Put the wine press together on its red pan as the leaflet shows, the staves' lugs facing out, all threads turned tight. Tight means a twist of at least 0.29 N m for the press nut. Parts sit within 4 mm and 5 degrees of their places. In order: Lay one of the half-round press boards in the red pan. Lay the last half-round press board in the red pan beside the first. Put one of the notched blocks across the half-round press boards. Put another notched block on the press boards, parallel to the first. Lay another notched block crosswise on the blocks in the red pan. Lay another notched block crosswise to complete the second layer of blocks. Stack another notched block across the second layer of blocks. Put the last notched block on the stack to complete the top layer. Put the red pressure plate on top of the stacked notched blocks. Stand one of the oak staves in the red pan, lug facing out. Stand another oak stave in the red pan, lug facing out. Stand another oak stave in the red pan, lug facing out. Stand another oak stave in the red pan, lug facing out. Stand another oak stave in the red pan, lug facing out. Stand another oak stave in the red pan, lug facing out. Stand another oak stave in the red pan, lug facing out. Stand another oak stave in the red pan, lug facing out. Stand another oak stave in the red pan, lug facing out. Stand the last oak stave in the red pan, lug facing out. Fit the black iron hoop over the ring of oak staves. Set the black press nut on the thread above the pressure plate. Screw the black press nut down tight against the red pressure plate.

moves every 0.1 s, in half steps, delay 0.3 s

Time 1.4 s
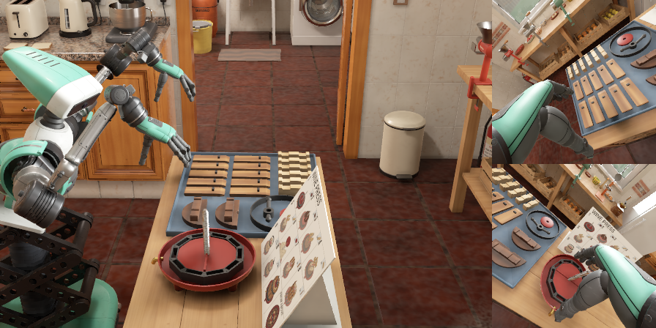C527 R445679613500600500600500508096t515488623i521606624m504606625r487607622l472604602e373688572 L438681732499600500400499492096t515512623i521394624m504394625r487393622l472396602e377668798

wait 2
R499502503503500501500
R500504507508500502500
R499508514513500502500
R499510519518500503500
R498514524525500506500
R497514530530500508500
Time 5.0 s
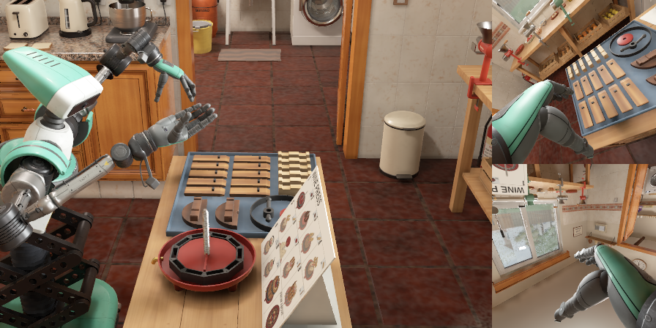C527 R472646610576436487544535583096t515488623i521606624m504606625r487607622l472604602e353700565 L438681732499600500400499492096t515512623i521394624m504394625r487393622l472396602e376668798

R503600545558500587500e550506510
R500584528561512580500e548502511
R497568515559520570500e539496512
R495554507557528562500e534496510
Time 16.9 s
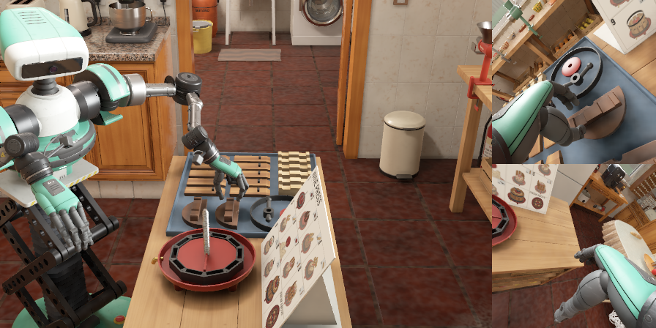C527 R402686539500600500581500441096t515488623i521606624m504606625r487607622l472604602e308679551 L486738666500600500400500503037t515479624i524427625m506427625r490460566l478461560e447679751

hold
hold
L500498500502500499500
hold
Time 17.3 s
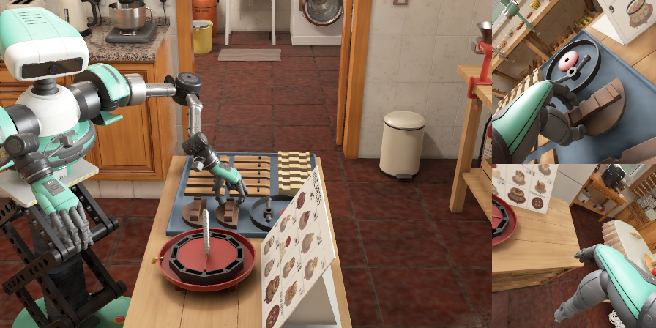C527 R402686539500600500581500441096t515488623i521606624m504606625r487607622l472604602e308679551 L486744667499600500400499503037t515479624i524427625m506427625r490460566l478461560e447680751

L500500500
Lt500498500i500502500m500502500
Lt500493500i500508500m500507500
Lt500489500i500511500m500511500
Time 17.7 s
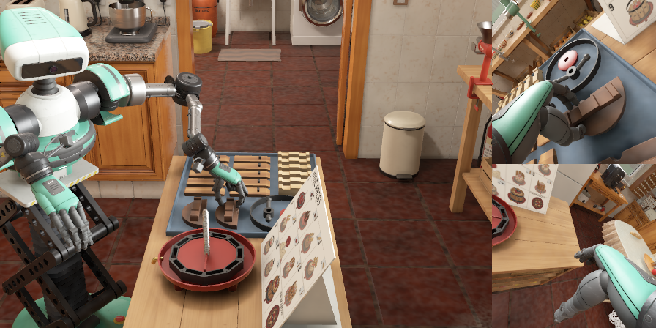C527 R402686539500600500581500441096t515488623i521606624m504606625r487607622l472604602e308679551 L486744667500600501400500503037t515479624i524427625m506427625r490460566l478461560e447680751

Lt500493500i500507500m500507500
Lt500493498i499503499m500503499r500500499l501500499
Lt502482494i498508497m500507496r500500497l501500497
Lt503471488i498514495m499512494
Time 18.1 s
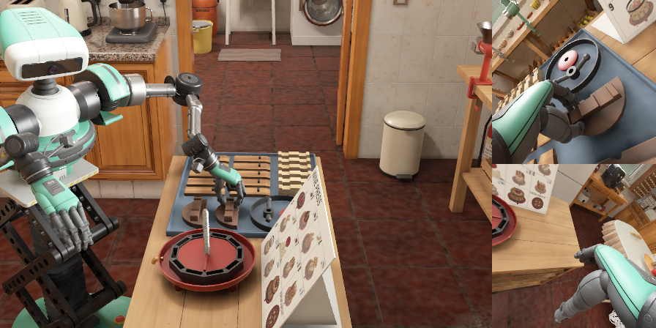C527 R402686539500600500581500441096t515488623i521606624m504606625r487607622l472604602e308679551 L486744667500600501400500503022t515472624i524435625m506435625r490460566l478461560e447680751

Lm499513494r500500497l501500497
L500496500t503471488i498516495m499515494r500500497l501500498
L500482500m500515494r500500497l501500498
L497462495r500500497l500500498
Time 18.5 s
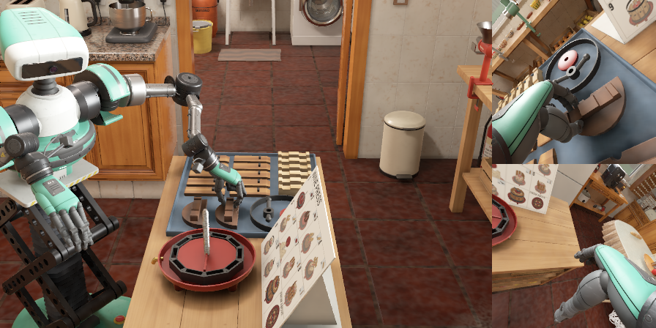C527 R402686539500600500581500441096t515488623i521606624m504606625r487607622l472604602e308679551 L486745667500600501400500503018t515469623i523435625m506435624r490460564l479461557e447680751

L485438479m500514494r500500497l500500498
L470424457
L451424429r500499497l500499498
L438436406500498500500
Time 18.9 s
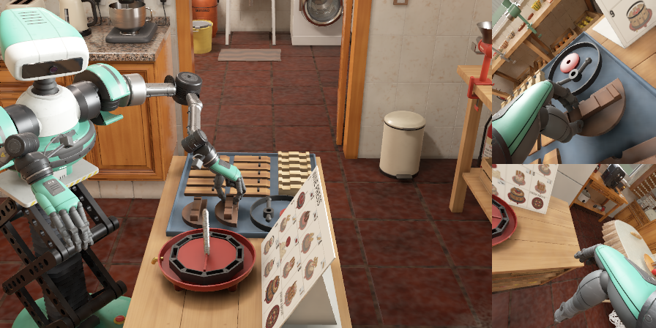C527 R402686539500600500581500441096t515488623i521606624m504606625r487607622l472604602e308679551 L485740667500600501400500503018t515469623i523436625m506436624r490460560l479461554e447679751

L432452392e539512384
L433464386r500499499l500499499e532510372
L434476383e521510365
L436484382498498501500e507510361
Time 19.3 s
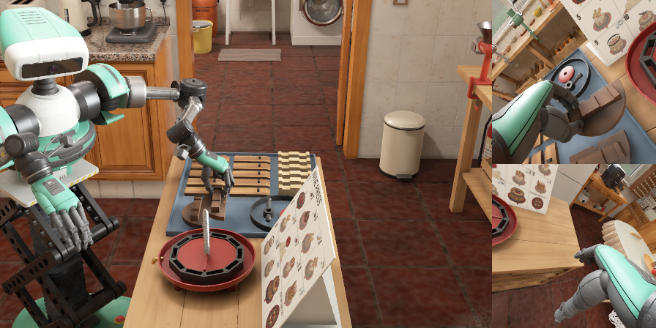C527 R402686539500600500581500441096t515488623i521606624m504606625r487607622l472604602e308679551 L476725651500600501400500502018t515469623i523436625m506436624r490459557l479460552e453680740

L441490379r499499499l500499499e492506363
L449498377e483490368
L465506381e477478381
L486512392e472484401
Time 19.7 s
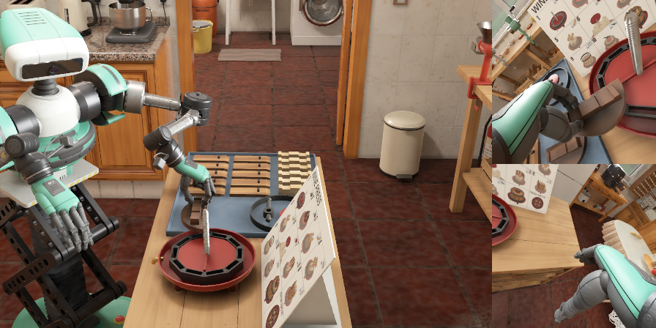C527 R402686539500600500581500441096t515488623i521606624m504606625r487607622l472604602e309679551 L463721626500600501400500501018t515469623i523436625m506436624r490459557l478459551e458682712

L514514420e476494435
L532516451
L539514480
L531510493
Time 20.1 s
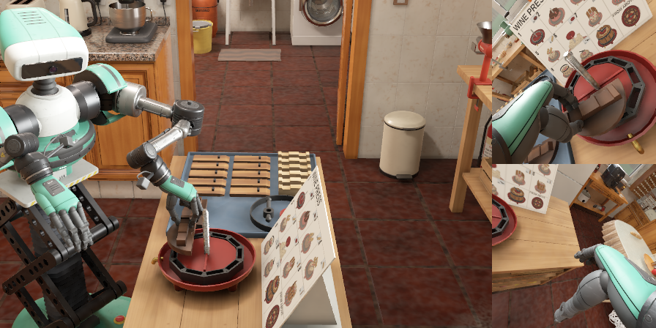C527 R402686538500600500581500441096t515488623i521606624m504606625r487607622l472604602e308679551 L458723603500600501400500501018t515469623i523436625m506436624r490458556l478458551e454680687

L521506500
hold
hold
hold
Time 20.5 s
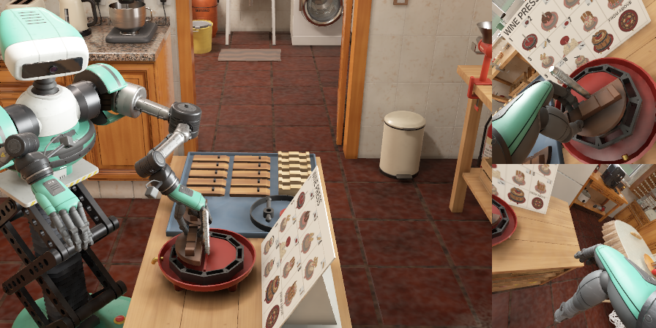C527 R402686539500600500581500441096t515488623i521606624m504606625r487607622l472604602e308679551 L465725598499600501400499501018t515469623i523436625m506436624r490458556l478458551e452680683

hold
L501498502497500499500
L501498502495500499500
L501500502495500499500
L501500502495500499500
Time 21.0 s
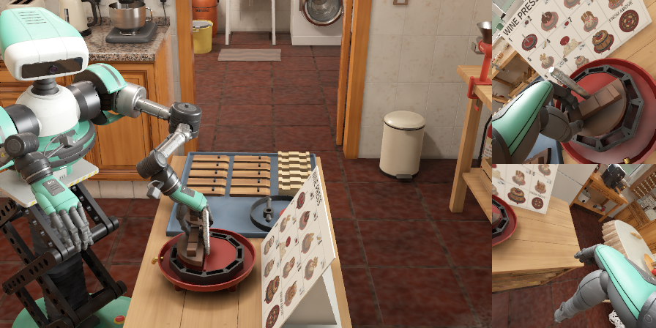C527 R402686539500600500581500441096t515488623i521606624m504606625r487607622l472604602e308679551 L465726598500600500400500501018t515469623i523436625m506436624r490458556l478458551e452680683

hold
L501502502497500499500
L501506502
L498510501
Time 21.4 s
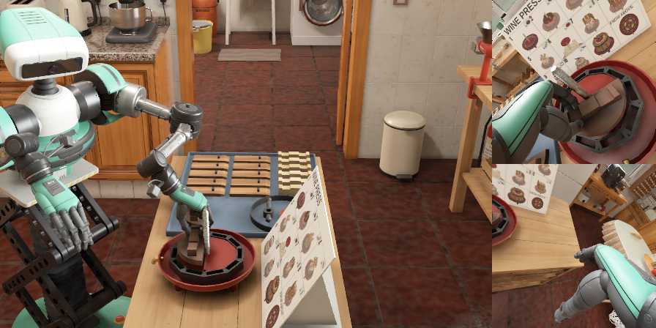C527 R402686539500600500581500441096t515488623i521606624m504606625r487607622l472604602e308679551 L465726598501600496400501501018t515469623i523436625m506436624r490458556l478458551e453681685

L498510501
L498510501
L503510501
L503508501
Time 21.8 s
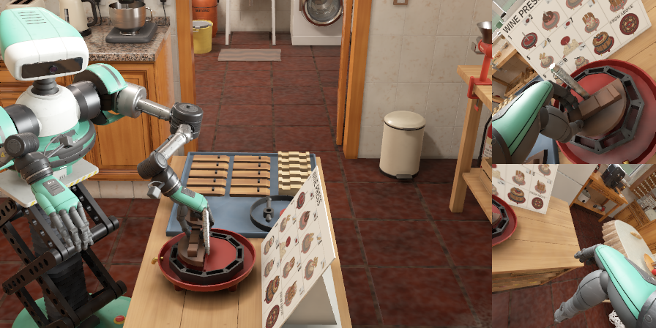C527 R402686539500600500581500441096t515488623i521606624m504606625r487607622l472604602e308679551 L465728598501600496400501501018t515469623i523436625m506436624r490458556l478458551e453681685

L503508501
L500508500
L500510500
hold
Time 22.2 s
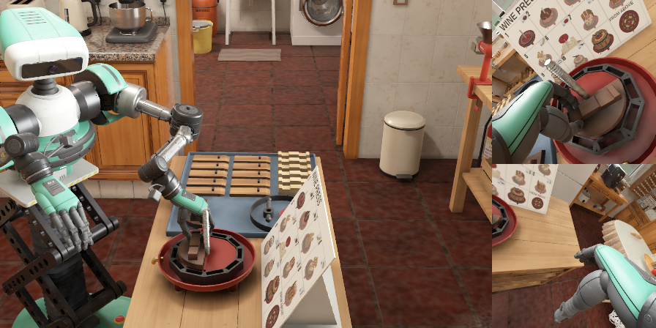C527 R402686539500600500581500441096t515488623i521606624m504606625r487607622l472604602e308679551 L466730598501600496400501501018t515469623i523436625m506436624r490458556l478458551e453682685

L498502501
hold
hold
Lt502482494i499509497m499508497r500499500
Lt500497500i500502500m500502500r500499500
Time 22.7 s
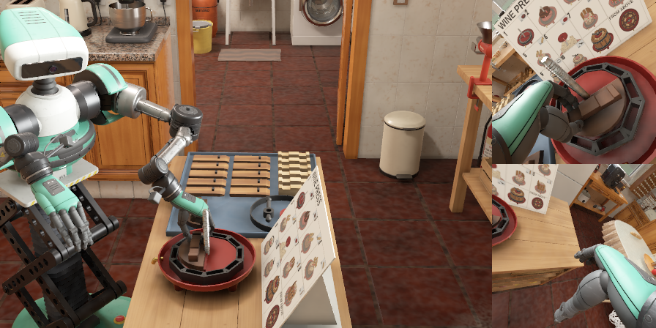C527 R402686539500600500581500441096t515488623i521606624m504606625r487607622l472604602e308679551 L466731598501600496400501501018t515469623i523436625m506436624r490458556l478458551e453683685

L500500500t500501500i500499500m500499500r500501500
L500496500t500501500i500499500m500499500r500501500
L498484501t500501500i500498500m500498500
L498466501500502500500t500502500i500498500m500498500
L499454510500508500500t500508500i500493500m500493500r500501502l500501502e511476515
L499454522500518500500i500494500r500501506l500501503e517474534
L498466536500534500500l501502506e525482562
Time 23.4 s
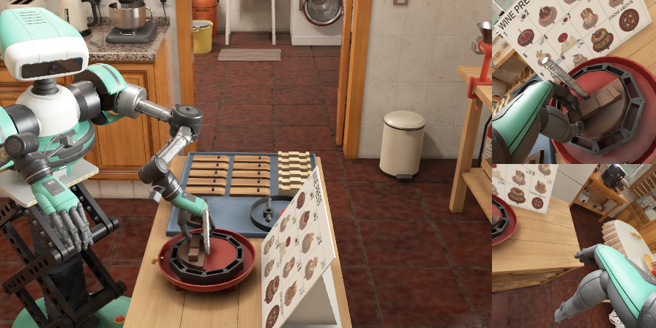C527 R402686539500600500581500441096t515488623i521606624m504606625r487607622l472604602e308679551 L466730598501600496400501501023t515472624i524433626m506434625r490458556l478458551e453683685

L497480546500550500500l501501503e526490584
L496494549500564500500r500500502l501502503
L497498543500570500500t500501501r500500502l501501503
L496502541502572499500r500500502
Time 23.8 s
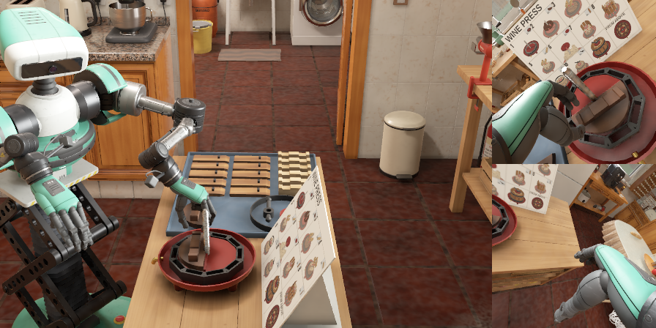C527 R402686538500600500581500441096t515488623i521606624m504606625r487607622l472604602e308679551 L465721602501600496401501515037t515479624i524427626m506427625r490460561l478459554e456678692

L497502539502572499500r500500502
L497504539500574500500r500500502l500500501e496492584
L499506538501574502500l500500501
L499508538500572500500
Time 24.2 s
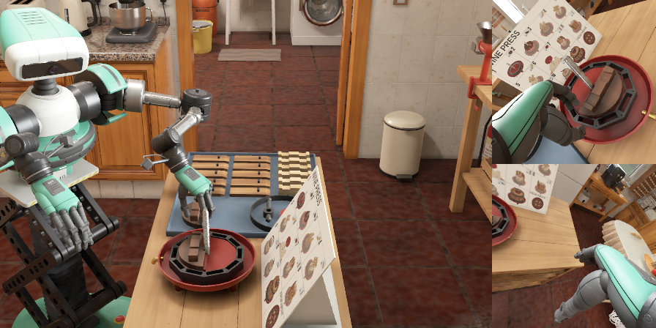C527 R402686539500600500581500441096t515488623i521606624m504606625r487607622l472604602e308679551 L464721612499600496419501558038t515480625i524427626m506427625r490460564l479461558e459678712

L498510536500572500500
L498510536500572500500
L498510536500574500500
L498510536500574500500
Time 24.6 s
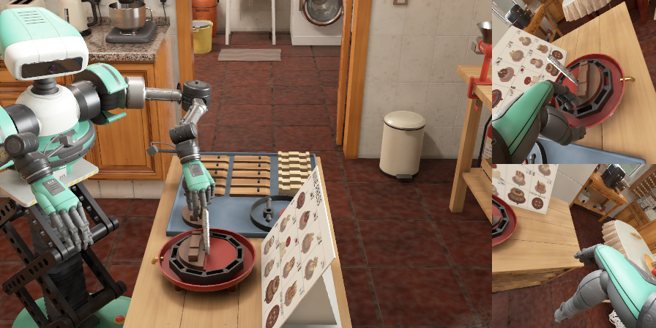C527 R402685539500600500581500441096t515488623i521606624m504606625r487607622l472604602e308679551 L463722619498600498459501591038t515480625i524427626m506427625r490460566l479461559e457677727

L498510536500574500500
L498512536500572500500
L497514534500572500500e504506486
L495514535502574499500
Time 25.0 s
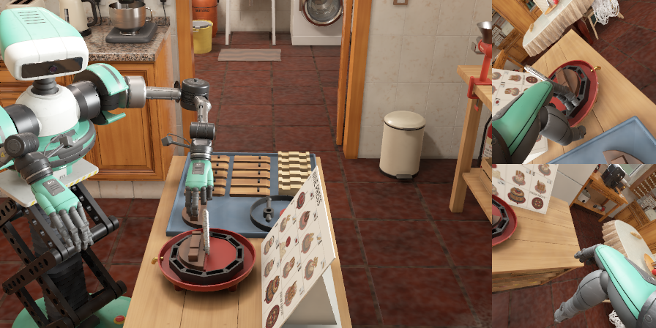C527 R402686539500600500581500441096t515488623i521606624m504606625r487607622l472604602e308679551 L462724627498600500510501599038t515480625i524427626m506427625r490460566l479461559e455678734

L495514535502574499500
L495514535503574501500
L495516535503574501500
L496516537502574499500
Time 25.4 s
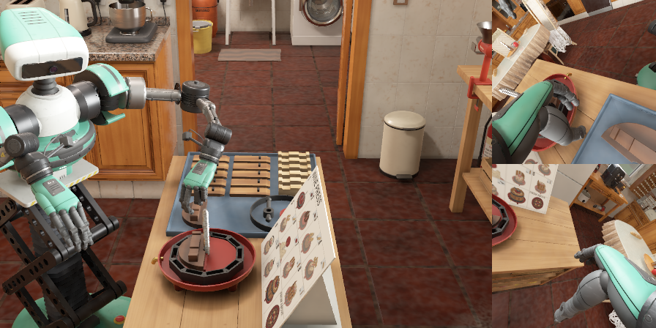C527 R402686539500600500581500441096t515488623i521606624m504606625r487607622l472604602e308679551 L462727634499600500558501581038t515480625i524427626m506427625r490460566l479461559e456680732

L497518539500572500500e503502470
L495522542500568500500e502500480
L494528545502558499500
L495532540503540498500
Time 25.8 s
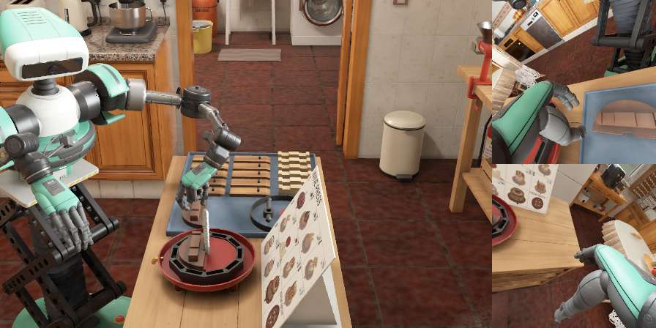C527 R402686539500600500581500441096t515488623i521606624m504606625r487607622l472604602e308679551 L461730642500600500591500541038t515480625i524427626m506427625r490460566l479461559e457682726

L498530529502522499500
L500518516
hold
hold
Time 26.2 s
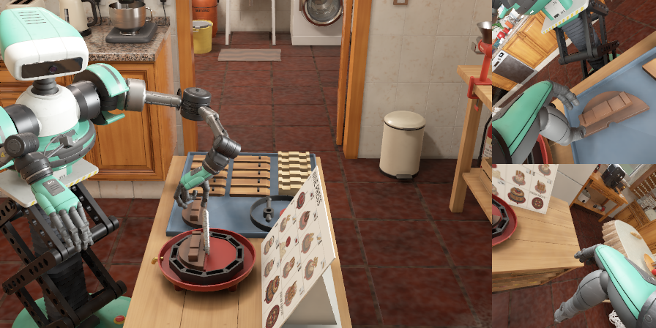C527 R402686539500600500581500441096t515488623i521606624m504606625r487607622l472604602e308679551 L459735650500600499600500502038t515480625i524427626m506427625r490460566l479461559e457683724

hold
L499514498502502499500
L501528497
L502536499
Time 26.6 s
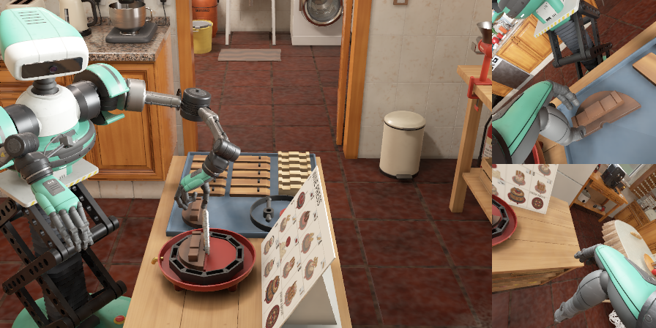C527 R402686539500600500581500441096t515488623i521606624m504606625r487607622l472604602e308679551 L459737652500600500600500498038t515480625i524427626m506427625r490460566l479461559e457683725

L500532500
L498520501
L500508500500502500500
hold
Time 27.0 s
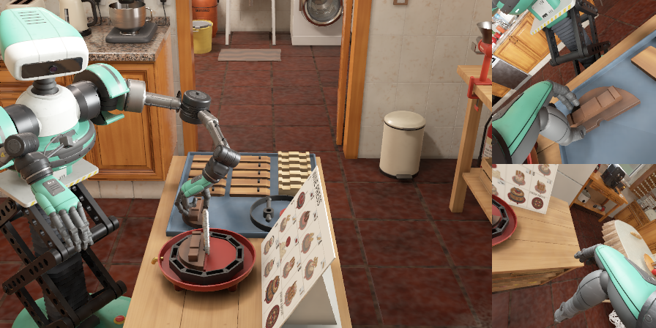C527 R402686539500600500581500441096t515488623i521606624m504606625r487607622l472604602e308679551 L460743652500600500600500497038t515480625i524427626m506427625r490460566l479461559e456685724

L501502502500500500500
Lt500496500i500503500m500502501
Lt500490500i500509500m500508501
Lt500488500i500512500m500512500
